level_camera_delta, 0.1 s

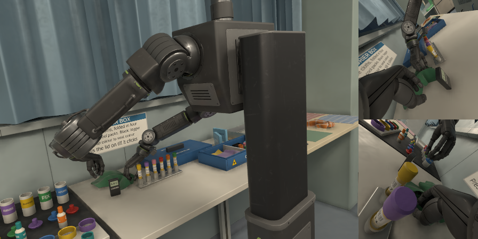R -251 462 1119, -2 100 -1, -96 -3 -28, 2, tips 14 38 100, 17 51 104, 3 54 104, -11 54 102, -23 56 92. L -370 381 1008, 6 99 9, -56 11 -82, 14, tips 13 -26 104, 18 -53 105, 4 -53 105, -10 -53 102, -23 -55 92. Base. Camera 473, -2 19 98, 99 10 0

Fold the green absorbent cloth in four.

R504503501500500500498t500505498i500495499m500497500r500497500l500497500 L500500500500500500501t500500500i500500500m500500500r500500500l500500500 B500500500
